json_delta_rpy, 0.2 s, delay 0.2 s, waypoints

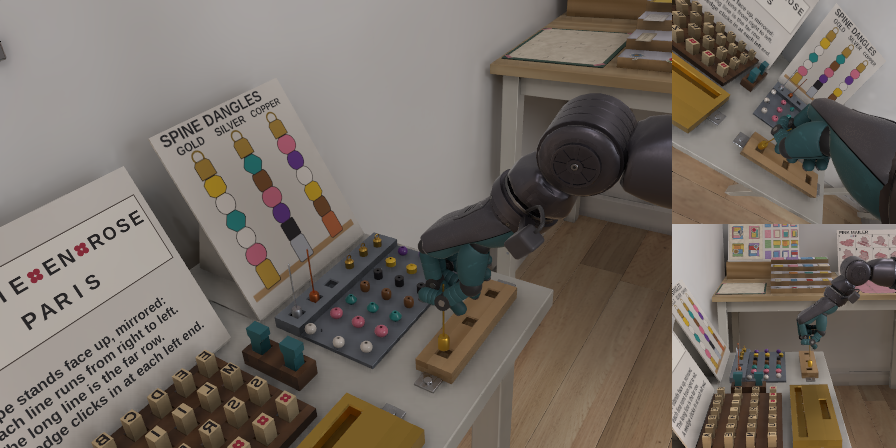R 592 295 871, -1 3 -100, 93 37 0, 0, tips 37 71 94, 20 40 112, 6 31 96, -8 27 80, -16 29 68. Base. Camera 186 635 1300, 76 -39 -51, -51 -85 -11

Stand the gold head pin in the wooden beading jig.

{"arm": {"position": {"x": 0.6, "y": 0.1, "z": -1.3}, "rotation": {"roll": -1.1, "pitch": -0.2, "yaw": 0.0}, "thumb": {"thumb_x": -2.2, "thumb_y": 0.8, "thumb_z": 0.0}, "index": {"index_x": -0.4, "index_y": -1.0, "index_z": -0.4}, "middle": {"middle_x": 0.0, "middle_y": 0.0, "middle_z": -0.4}, "ring": {"ring_x": 0.0, "ring_y": 0.0, "ring_z": -0.1}, "little": {"little_x": 0.6, "little_y": 0.1, "little_z": 0.5}}, "base": {"forward": 0.0, "left": -0.1, "turn_left": 0.0}}
